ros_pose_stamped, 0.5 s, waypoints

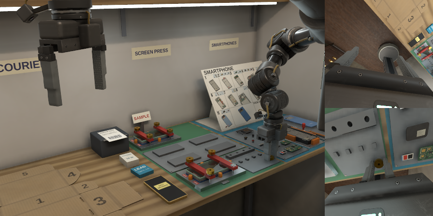R 273 -334 869, 0 0 -100, -50 -87 0, 25. L 516 367 1258, 0 0 -100, 0 -100 0, 110. Base. Camera 133 802 1391, 43 -85 -29, -90 -44 -3
right_pose: {position: {x: 0.2728, y: -0.3341, z: 0.8687}, orientation: {x: 0.966, y: -0.258, z: -0.001, w: 0.000}}
right_gripper: {position: 0.0252}
left_pose: {position: {x: 0.5163, y: 0.3666, z: 1.2584}, orientation: {x: 1.000, y: 0.000, z: 0.000, w: 0.000}}
left_gripper: {position: 0.1100}
base: {forward: 0.0000, left: 0.0000, turn_left: 0.000}

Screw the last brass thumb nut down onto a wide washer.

right_pose: {position: {x: 0.2752, y: -0.3308, z: 0.8868}, orientation: {x: 0.971, y: -0.239, z: -0.001, w: 0.000}}
right_gripper: {position: 0.0192}
